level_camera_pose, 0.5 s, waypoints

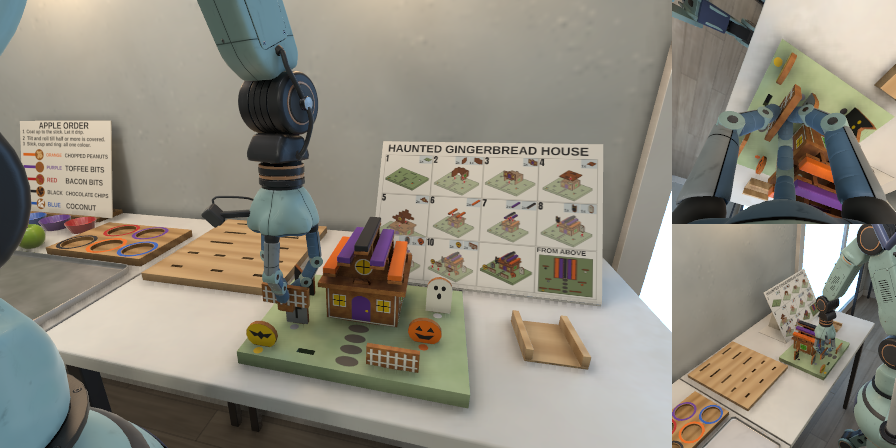R -77 265 458, -2 100 -6, 27 6 96, 6, tips 0 -13 147, 8 7 145, -8 7 145. Base. Camera 373, -1 34 94, 100 2 0
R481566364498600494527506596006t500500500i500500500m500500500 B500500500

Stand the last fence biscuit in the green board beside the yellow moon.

R488577358498600494527506596000t500506497i497495498m503496497
